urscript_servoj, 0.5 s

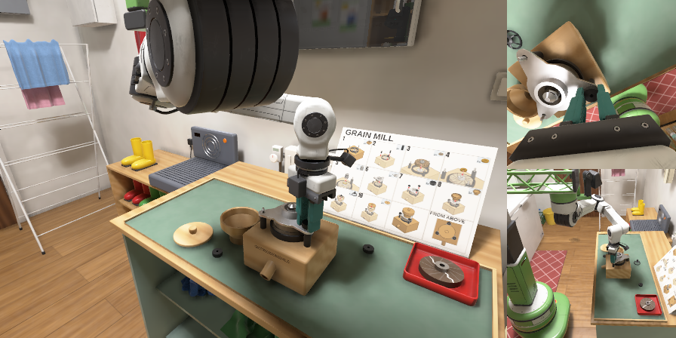R joints -71 83 109 131 -71 -80 138, 632 35 171, 0 0 -100, -35 -94 0, 24. Torso joints 427. Camera 149 -194 516, 73 57 -38, 61 -79 -3
servoj([-1.2320, 1.4530, 1.8958, 2.2802, -1.2464, -1.3972, 2.4055])
rq_move(190)
set_torso([0.427])

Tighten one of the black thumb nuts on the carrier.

servoj([-1.2328, 1.4463, 1.8947, 2.2795, -1.2429, -1.4032, 2.3707])
rq_move(160)
